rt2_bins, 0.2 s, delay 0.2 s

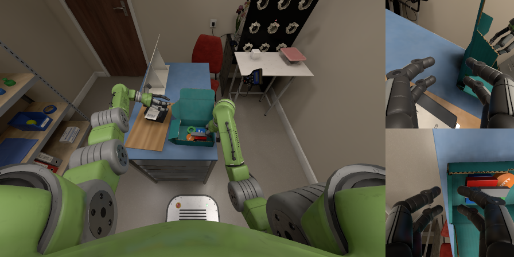R 475 -123 938, 17 -1 -99, 6 100 0, 26, tips 18 -22 146, 18 20 146, -18 21 146, -18 -20 146. L 662 161 980, 6 -91 -41, -91 -22 36, 50, tips 19 33 147, 18 -33 147, -18 -33 147, -18 33 146. Base. Head 0 57. Camera 104 1 1571, 54 0 -84, 0 -100 0

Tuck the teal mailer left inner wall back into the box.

0 128 128 123 128 128 128 200 128 121 131 128 140 132 128 139 132 128 116 132 128 128 128 128 128 128 154 128 128 128 128 128 128 128 128 128 128 128 128 128 128 128 128 128
